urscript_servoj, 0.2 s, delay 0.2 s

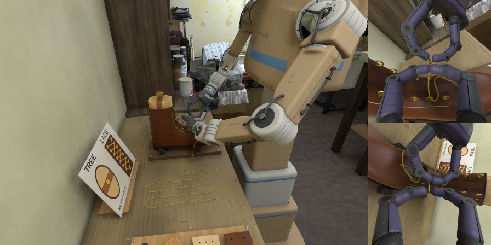R joints 14 30 -67 110 10 -37 40, 374 -34 152, 64 56 -52, 51 19 84, 7, tips 0 -13 130, 0 11 131. L joints 38 25 -79 74 -14 23 93, 375 -25 147, 15 -95 -26, -86 -1 -50, 0, tips 0 7 130, 0 -7 131. Torso joints 667. Base. Camera 447 828 642, -4 -86 -51, -100 8 -5
servoj([0.2465, 0.5233, -1.1711, 1.9263, 0.1789, -0.6454, 0.6972]) # right
rq_move(240) # right
set_thumb([0.000, -0.013, 0.130]) # right
set_index([0.000, 0.011, 0.131]) # right
servoj([0.6558, 0.4442, -1.3776, 1.2967, -0.2434, 0.4092, 1.6211]) # left
rq_move(255) # left
set_thumb([0.000, 0.007, 0.130]) # left
set_index([0.000, -0.007, 0.131]) # left
set_torso([0.667])
set_base([0.000, 0.000, 0.0000])

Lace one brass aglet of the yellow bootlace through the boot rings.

servoj([0.2450, 0.5348, -1.1680, 1.9371, 0.1748, -0.6458, 0.7021]) # right
rq_move(230) # right
set_thumb([0.000, -0.014, 0.130]) # right
set_index([0.000, 0.015, 0.131]) # right
set_thumb([0.000, -0.002, 0.123]) # left
set_index([0.000, 0.009, 0.120]) # left
set_base([0.000, 0.000, -0.0002])
